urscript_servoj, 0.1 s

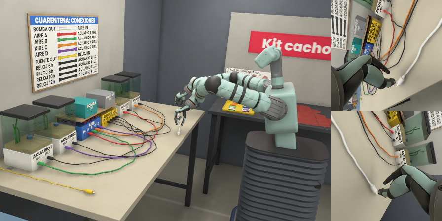R joints 95 59 -83 75 78 -58 36, 719 -268 883, 15 -35 -92, 92 39 0, 8, tips 13 25 105, 13 54 106, 5 37 62. L joints 118 41 -108 94 97 -96 116, 596 133 882, -8 37 -93, -98 -21 0, 9, tips 13 -24 105, 13 -55 105, 5 -37 62. Torso joints 163. Base. Camera 147 1788 1501, 29 -91 -30, -94 -33 7
servoj([1.6524, 1.0222, -1.4534, 1.3066, 1.3680, -1.0120, 0.6335]) # right
rq_move(230) # right
set_thumb([0.013, 0.025, 0.105]) # right
set_index([0.013, 0.054, 0.106]) # right
set_middle([0.005, 0.037, 0.062]) # right
servoj([2.0534, 0.7226, -1.8780, 1.6447, 1.6987, -1.6818, 2.0288]) # left
rq_move(227) # left
set_thumb([0.013, -0.024, 0.105]) # left
set_index([0.013, -0.055, 0.105]) # left
set_middle([0.005, -0.037, 0.062]) # left
set_torso([0.163])
set_base([0.000, 0.000, 0.0000])

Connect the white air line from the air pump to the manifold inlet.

servoj([1.6505, 1.0063, -1.4693, 1.3118, 1.3074, -1.0241, 0.6642]) # right
set_thumb([0.012, 0.025, 0.105]) # right
servoj([2.0516, 0.6901, -1.8953, 1.6253, 1.7053, -1.7097, 2.0204]) # left
set_base([0.000, 0.000, -0.0001])
